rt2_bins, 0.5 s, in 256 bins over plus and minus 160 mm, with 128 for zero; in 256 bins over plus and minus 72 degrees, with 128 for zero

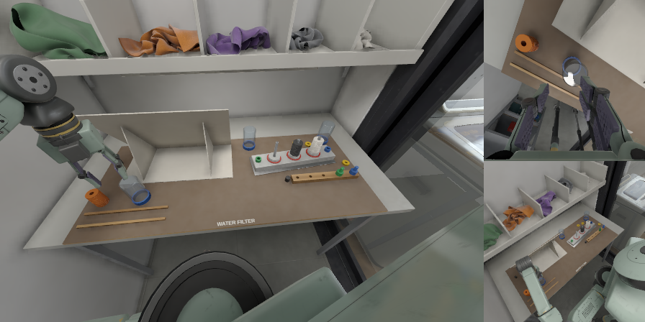R 617 185 964, -1 0 -100, 20 -98 0, 50. Base. Head -24 47. Camera 229 -32 1307, 62 -28 -73, -41 -91 0

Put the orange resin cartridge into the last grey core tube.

0 161 196 92 128 128 128 148 128 128 128 128 128
